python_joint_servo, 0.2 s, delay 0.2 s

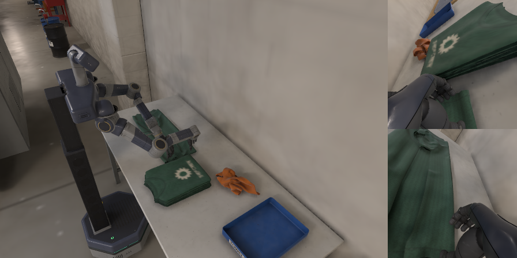R joints 35 59 -77 48 92 -58 -65, 600 -178 44, 0 0 -100, 42 91 0, 52, tips 15 13 124, 21 80 125, 4 80 125, -12 80 121, -27 83 110. L joints -1 70 -110 76 57 -32 27, 404 -169 44, 1 0 -100, -35 94 0, 52, tips 15 -14 125, 21 -80 125, 4 -80 126, -13 -81 121, -28 -83 110. Torso joints 640. Base. Camera -102 -1426 1231, 41 70 -59, 86 -51 -1
right.servo_j([0.605, 1.032, -1.348, 0.843, 1.613, -1.020, -1.130])
right.gripper.move(0.052)
right.move_thumb(0.015, 0.013, 0.124)
right.move_index(0.021, 0.080, 0.125)
right.move_middle(0.004, 0.080, 0.125)
right.move_ring(-0.012, 0.080, 0.121)
right.move_little(-0.027, 0.083, 0.110)
left.servo_j([-0.023, 1.227, -1.923, 1.328, 0.990, -0.551, 0.463])
left.gripper.move(0.052)
left.move_thumb(0.015, -0.014, 0.125)
left.move_index(0.021, -0.080, 0.125)
left.move_middle(0.004, -0.080, 0.126)
left.move_ring(-0.013, -0.081, 0.121)
left.move_little(-0.028, -0.083, 0.110)
torso.move(0.640)
base.move(0.000, 0.000, 0.000)

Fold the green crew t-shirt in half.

right.servo_j([0.592, 1.011, -1.338, 0.813, 1.613, -1.002, -1.166])
right.move_thumb(0.015, 0.014, 0.124)
right.move_index(0.021, 0.079, 0.125)
right.move_little(-0.027, 0.082, 0.110)
left.servo_j([-0.032, 1.198, -1.927, 1.298, 0.973, -0.530, 0.457])
left.move_ring(-0.013, -0.081, 0.122)
